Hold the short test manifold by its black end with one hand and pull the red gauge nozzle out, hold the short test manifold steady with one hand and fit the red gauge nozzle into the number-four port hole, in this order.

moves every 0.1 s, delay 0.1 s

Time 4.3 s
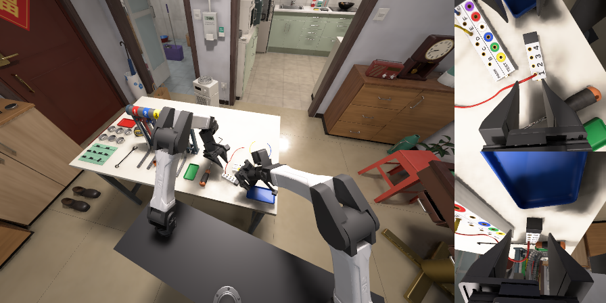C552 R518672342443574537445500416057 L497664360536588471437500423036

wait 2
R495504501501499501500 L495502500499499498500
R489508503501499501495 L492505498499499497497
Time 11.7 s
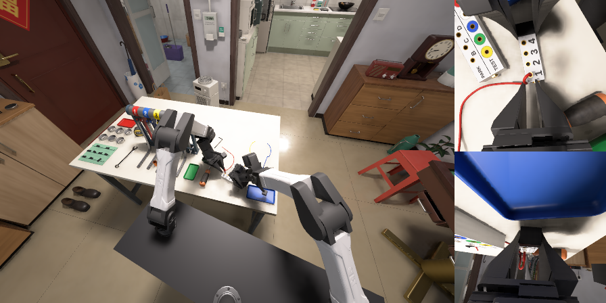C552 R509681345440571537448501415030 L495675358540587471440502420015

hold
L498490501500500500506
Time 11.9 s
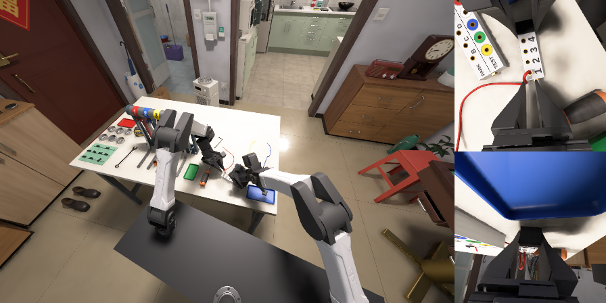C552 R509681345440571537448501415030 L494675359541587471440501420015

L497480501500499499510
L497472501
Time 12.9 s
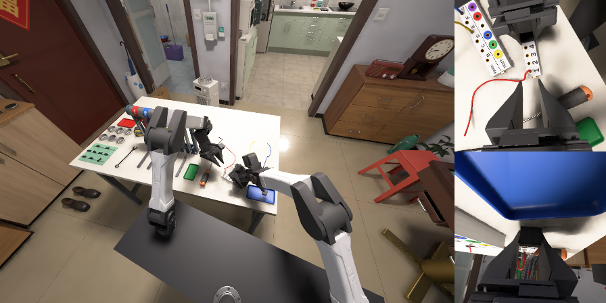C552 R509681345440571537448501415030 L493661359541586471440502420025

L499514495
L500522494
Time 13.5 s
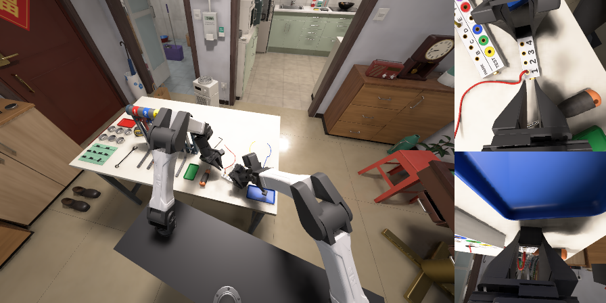C552 R509681345440571537448501415030 L493670358541586471440502420013

L511510497500500500500
L509505497
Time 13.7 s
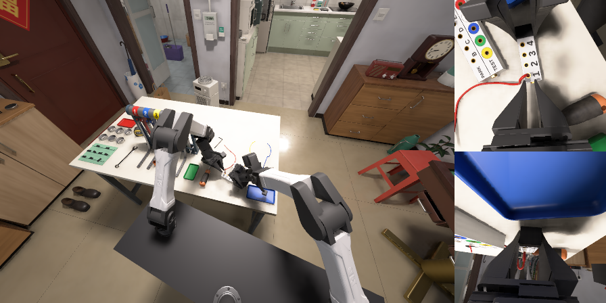C552 R509681345440571537448501415030 L495674357541586471440502420013

L507503497
hold
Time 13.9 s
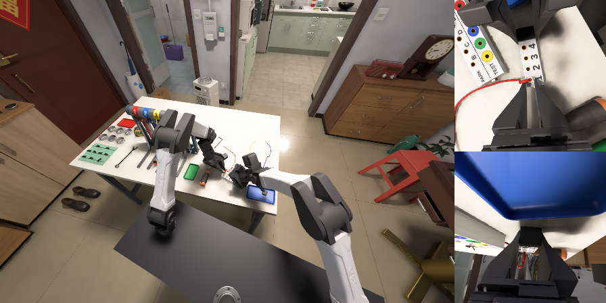C552 R509681345440571537448501415030 L496675356541587471440502420013

hold
hold
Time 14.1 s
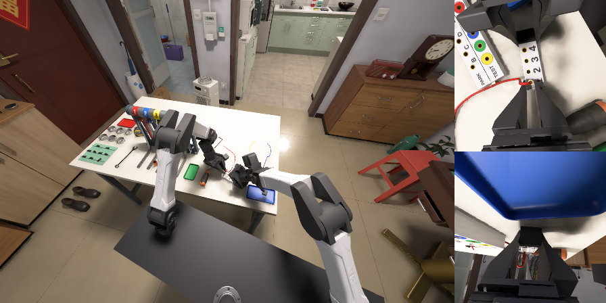C552 R509681345440571537448501415030 L497675356541587471440502420013

L501501501500500500487
hold
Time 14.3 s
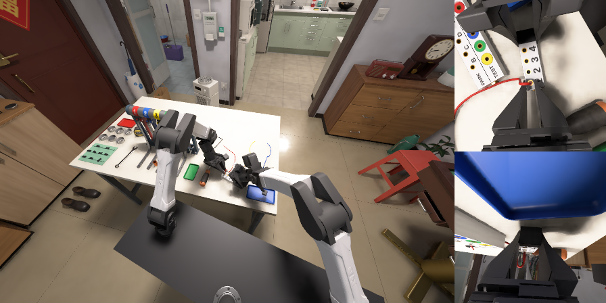C552 R509681345440571537448501415030 L497675356541587471440502420013

hold
hold
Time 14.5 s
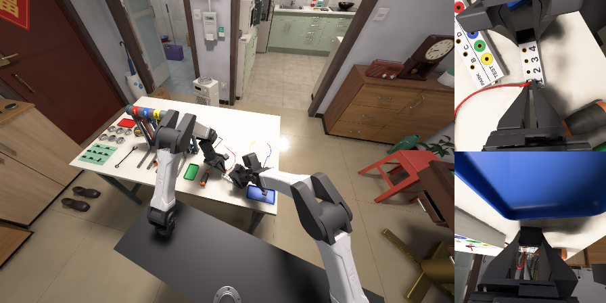C552 R509681345440571537448501415030 L497675356541587471440501420005

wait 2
R512517486493502494500 L502498500500500499500
R523532471486504488500 L503496499499500497500
R530541460481505484500 L505493498498499496500
R537546453478506481500 L507490497497499494500
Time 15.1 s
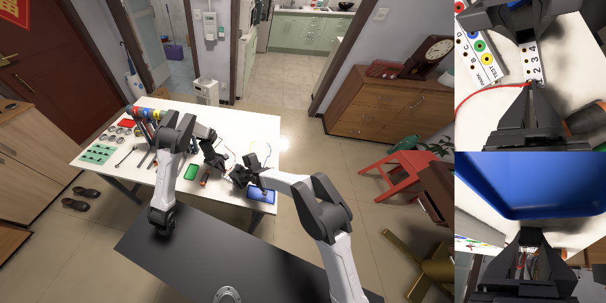C552 R509681345441572537448501415030 L497675356541586471440501420005

R538546453477506481500 L509487497497499493500
R537543455 L511484496496499492500
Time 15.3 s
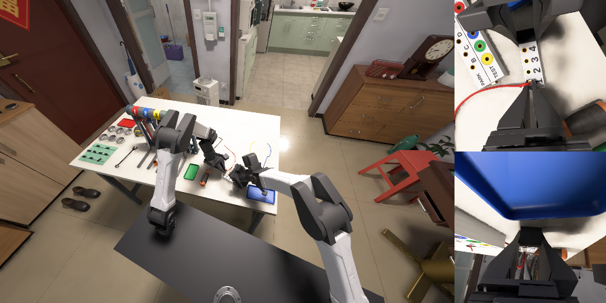C552 R509682344442573536447500415030 L498675356541586471440502420005

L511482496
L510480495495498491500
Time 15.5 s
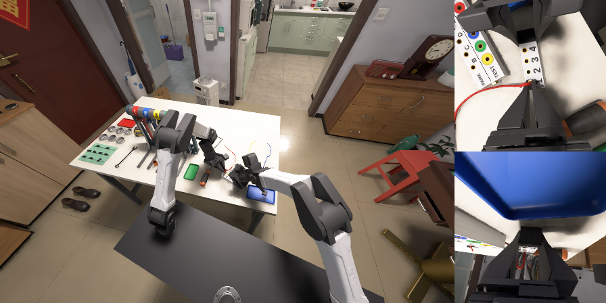C552 R510683344442573536447499415030 L498675356541586471440502420005

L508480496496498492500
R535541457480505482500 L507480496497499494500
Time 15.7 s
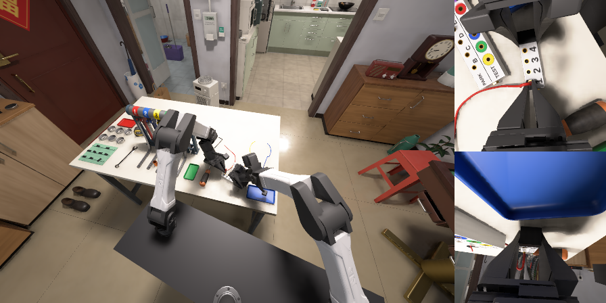C552 R510683344442573536447499415030 L498674356542586471440502420005

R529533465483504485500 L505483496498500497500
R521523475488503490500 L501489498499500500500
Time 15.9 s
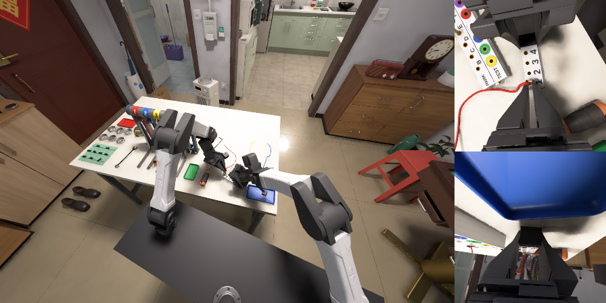C552 R510683344442573536447500415030 L498671356543585471440503420006

R511512486493501494500 L501492498500500501500
R505505493497500498500 L503493497500500501500
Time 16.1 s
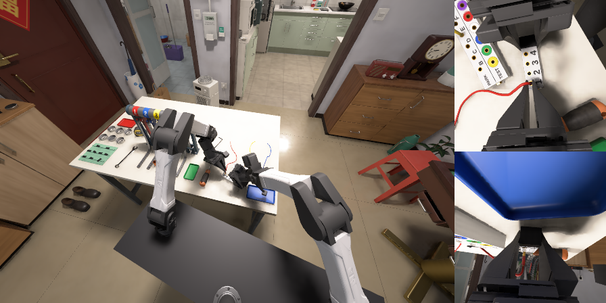C552 R510682344442573536447500415030 L498670356542586471440502420006

R504505494497500498500
R504506493
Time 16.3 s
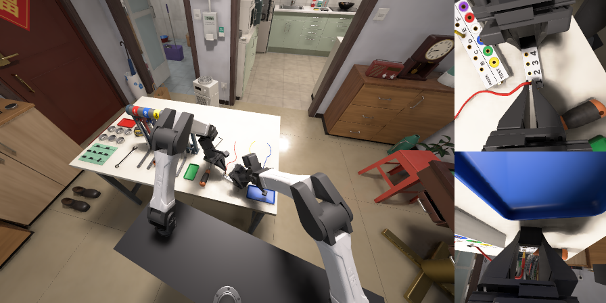C552 R509681345441572538447501415030 L498669356541587472440502420005

hold
hold
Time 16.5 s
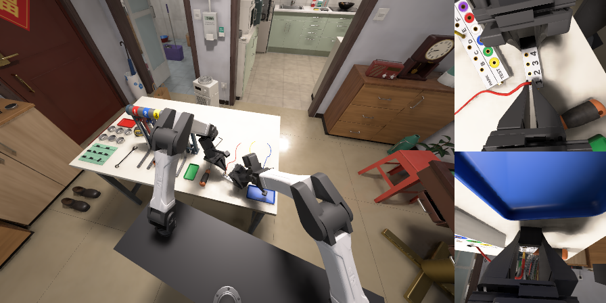C552 R509681345441571538447501415030 L498669356540587472440502420005

hold
hold
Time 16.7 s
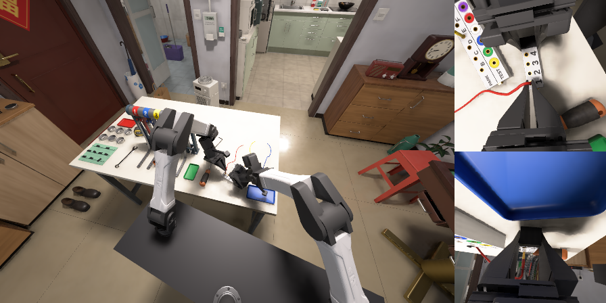C552 R509681345441571538447501415030 L498669356540587472440502420005

hold
L501500499
L501503499
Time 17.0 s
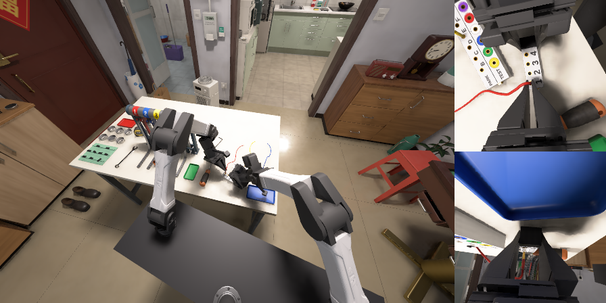C552 R509681345441571538447501415030 L498669356540587472440502420005

L500504500499501500500
L499504502500502500500
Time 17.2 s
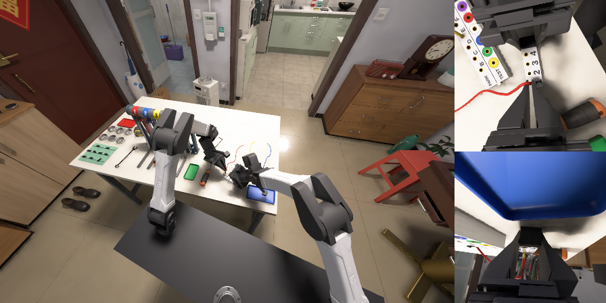C552 R509681345441571538447501415030 L498670356540587472440502420005

L497506502501502501500
L496509503502502502500
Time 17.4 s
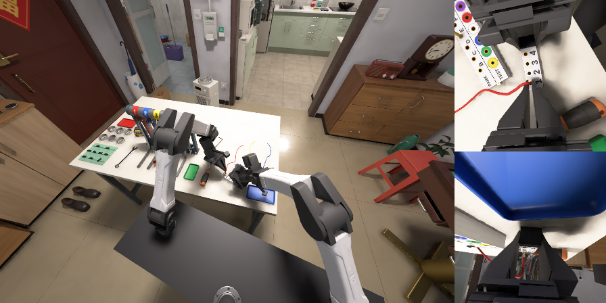C552 R509681345441571538447501415030 L498670356540587471439502421005

L495513504503501504500
L493517504503501506500
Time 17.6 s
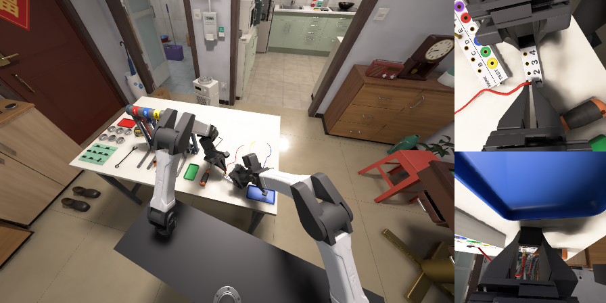C552 R509681345441571538447501415030 L498671356540587471438502421005

L492515504503501506500
hold
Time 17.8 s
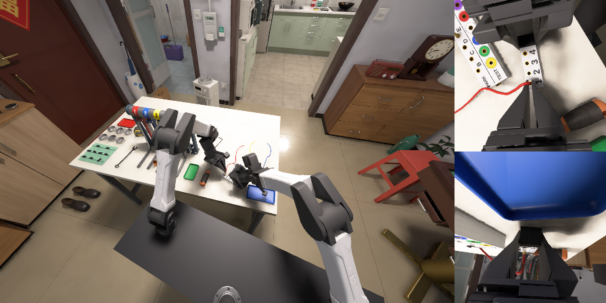C552 R509681345441571538447501415030 L498672356539587471438502421005

L496508502502501504500
L499502501501500501510
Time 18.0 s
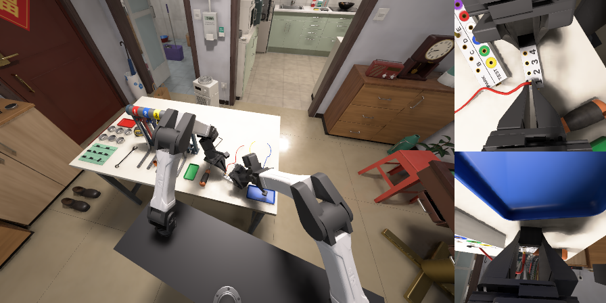C552 R509681345441571538447501415030 L498672356540587470438501421005

L499500501501500500500
L501499502501500499500
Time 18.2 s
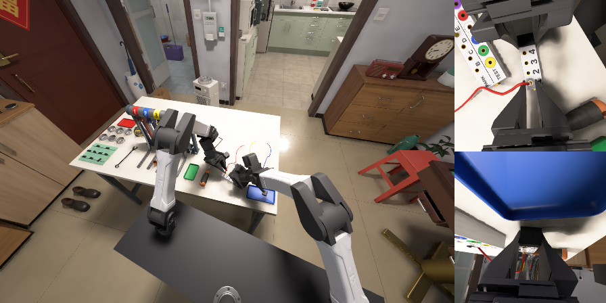C552 R509681345441571538447501415030 L498672355540587470438501421015

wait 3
L501503502
L501506502501500499497
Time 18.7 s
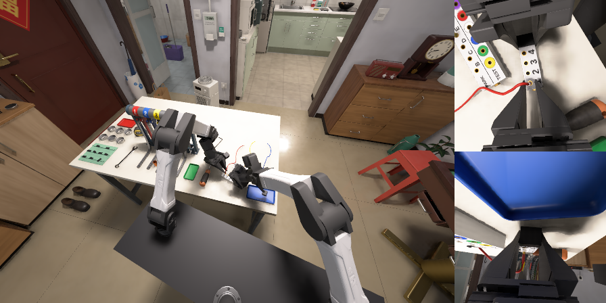C552 R509681345441571538447501415030 L498672356540587470438501421015

L501507502
L501506503
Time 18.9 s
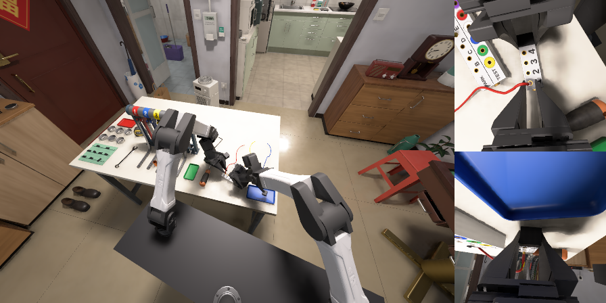C552 R509681345441571538447501415030 L498672356540587470438501421015

hold
hold
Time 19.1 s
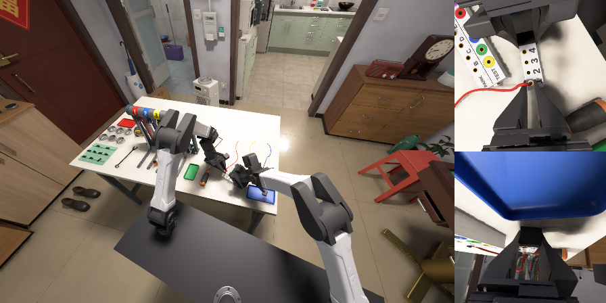C552 R509681345441571538447501415030 L498674356540587470438502421012

hold
L501501501501499499488
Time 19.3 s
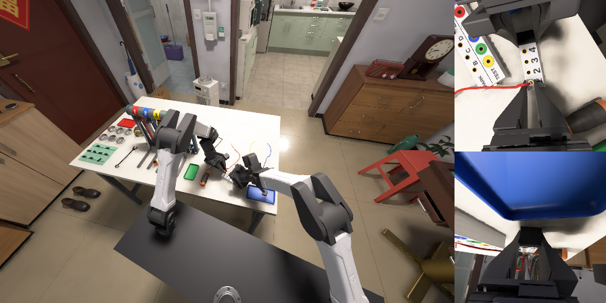C552 R509681345441571538447501415030 L498674356540587470438502421012

hold
L501501501
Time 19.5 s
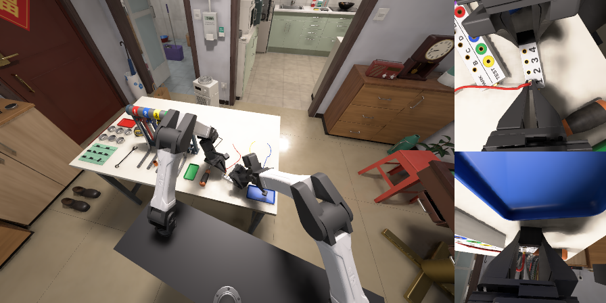C552 R509681345441571538447501415030 L498674356540587471438502421005

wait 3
R508512490495501496500 L502497501500500499500
R511516487493501495500 L503494501500500498500
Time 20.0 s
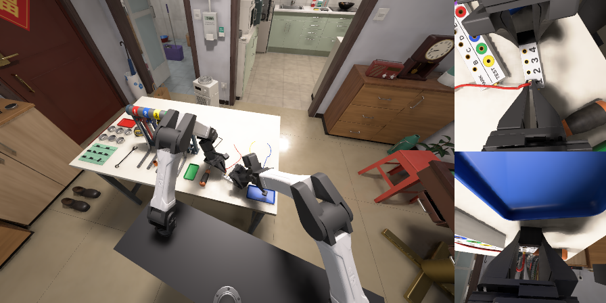C552 R509681345441571538447501415030 L498674356541586471439502421005

R510516486493501494500 L503491501500500497500
R509515486 L504489500
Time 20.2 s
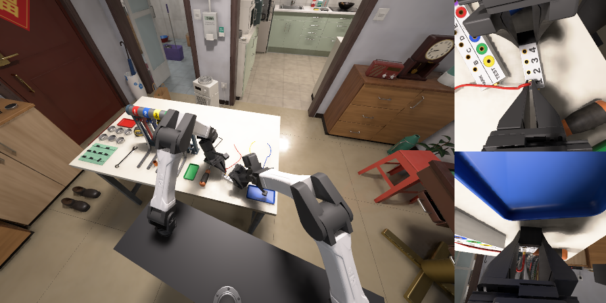C552 R509681345441572538447501415030 L498674356541586470439502421005

R509513489494501495500 L504487500500500498500
R508512491495500496500 L503487501
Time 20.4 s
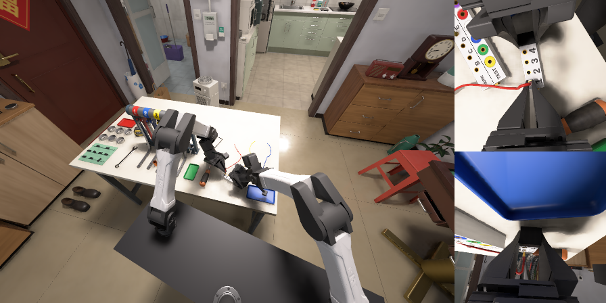C552 R509681345441572537447501415030 L498672356541586471438503421005

R506510493496500497500 L504489499500499499500
R504508494497500497500 L505492497500500500500
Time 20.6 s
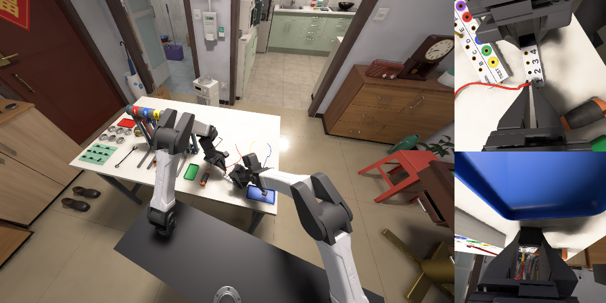C552 R509681345441572537447501415030 L498671356541586471438503421005

hold
hold
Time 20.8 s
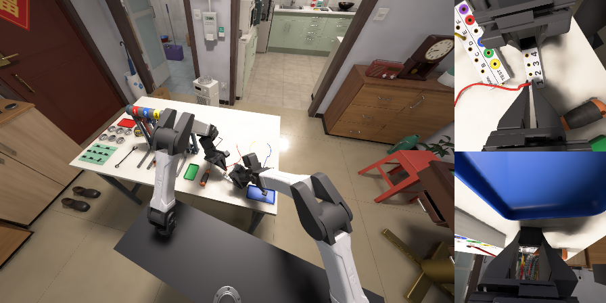C552 R509681345441572537447501415030 L499669356541587471438503421005

hold
R505508494 L507498495
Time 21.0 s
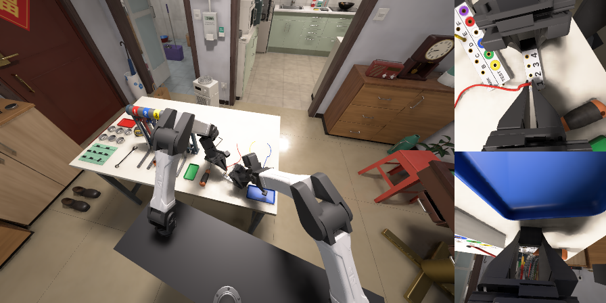C552 R509681345441572537447501415030 L499669355541587471438503421005

L514498491
L518500487499499500500
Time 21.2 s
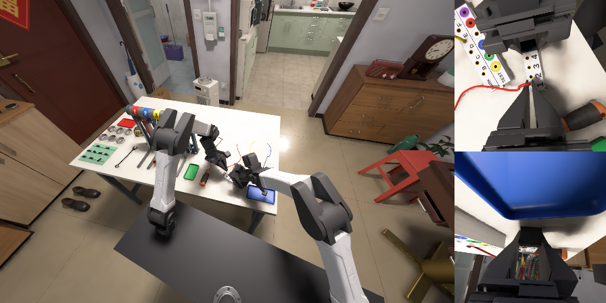C552 R509681345441572537447501415030 L501669354541587471438503421005

L519501487
L517502488499500500500
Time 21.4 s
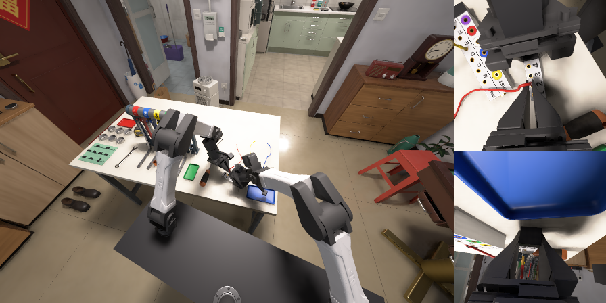C552 R509681345441572537447501415030 L503669353541586471438503421005

L514503491
L509504494
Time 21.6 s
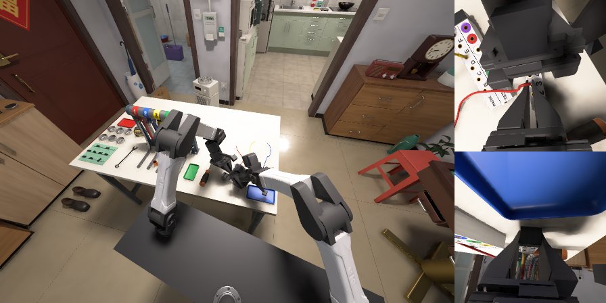C552 R509681345441572537447501415030 L507669350541586470438502421005

L505504496
hold
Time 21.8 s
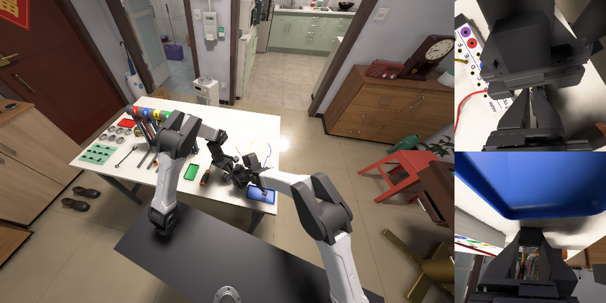C552 R509681345441572537447501415030 L508670349541586470438502421005

L501501499
hold
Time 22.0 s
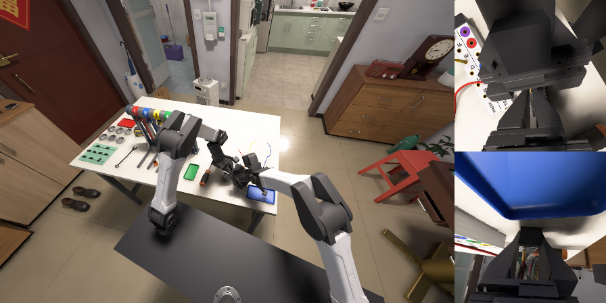C552 R509681345441572537447501415030 L509670349541586470438502421005

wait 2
L502501500
L502501499499499500500
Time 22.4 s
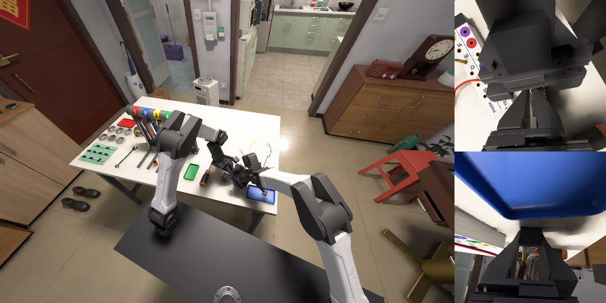C552 R509681345441572537447501415030 L509670349541586470438502421005

L502501499
L502502499
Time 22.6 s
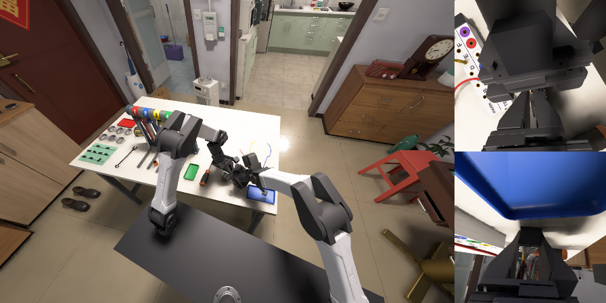C552 R509681345441572537447501415030 L509671349541586470439502421005

L502503500
L501504500
